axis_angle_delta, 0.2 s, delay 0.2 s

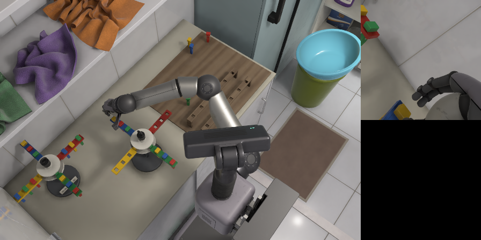R 602 -24 994, 3 -1 -100, 100 9 3, 27, tips 13 20 105, 20 59 105, 5 59 106, -8 34 55. Base. Camera -102 329 2282, 32 -35 -88, -78 -63 -4

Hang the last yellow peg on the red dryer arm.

position: 0.7 -3.2 0.2; rotation: 0.22 0.05 -0.97 7.2; gripper: 3.2; thumb: 0.0 -0.3 0.0; index: 0.0 0.3 0.0; middle: 0.0 0.3 0.0; ring: 0.0 0.0 0.0
base: 0.0 0.0 0.0
